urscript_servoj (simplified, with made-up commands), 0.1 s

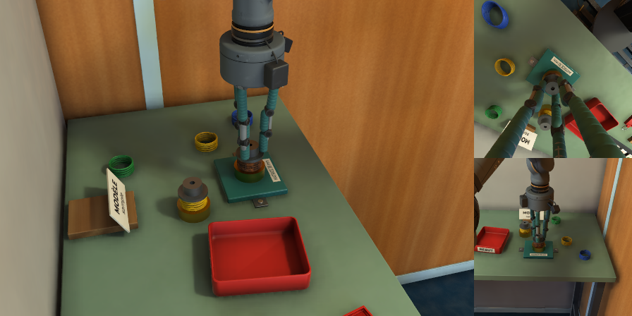R joints 51 -28 57 82 -13 47 -116, 561 -296 76, 0 0 -100, -99 16 0, 30. Torso joints 883. Camera 761 395 580, -20 -78 -59, -97 25 0
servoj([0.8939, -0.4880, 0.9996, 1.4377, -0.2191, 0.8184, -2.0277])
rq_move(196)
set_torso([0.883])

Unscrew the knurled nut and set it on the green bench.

servoj([0.9203, -0.5227, 1.0034, 1.4277, -0.2199, 0.8236, -2.4917])
rq_move(221)
